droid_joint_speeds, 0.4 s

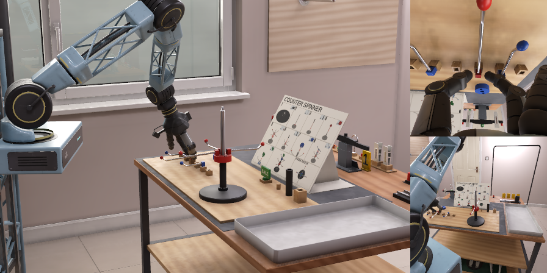R joints -17 54 48 112 -96 45 15, 531 530 56, 39 16 -91, -38 92 0, 26, tips 0 -26 176, 30 124 157, 0 23 178, -30 122 159. Torso joints 479. Base. Camera 564 -1870 702, 1 97 -24, 100 -1 -1

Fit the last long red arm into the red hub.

[-0.01, 0.02, -0.01, -0.01, -0.04, 0.00, 0.04, 0.91, 0.000, 0.013, 0.000, 0.000, 0.000, 0.000, 0.000, -0.017, 0.000, 0.000, -0.001, 0.003, 0.001, 0.000, 0.000, 0.000]
